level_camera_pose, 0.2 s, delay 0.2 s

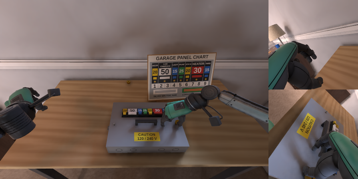R 163 472 288, 0 100 0, -100 0 4, 29, tips 17 16 125, 15 75 126, 6 44 74, -10 41 66, -22 40 59. L -384 356 323, -20 84 51, 70 48 -53, 48, tips 15 -15 124, 24 -78 125, 6 -78 125, -10 -40 66, -21 -39 60. Base. Camera 553, 0 67 75, 100 -1 0
R541618322500600500400500504029t500500500i500500500m500500500r500500500l500500500 L404589331480584551570548447048t500500500i500500500m500500500r500500500l500500500 B500500500

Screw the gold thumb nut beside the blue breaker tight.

R540618330500600501400500503031t474499495m500500499 Li500501500l500500499
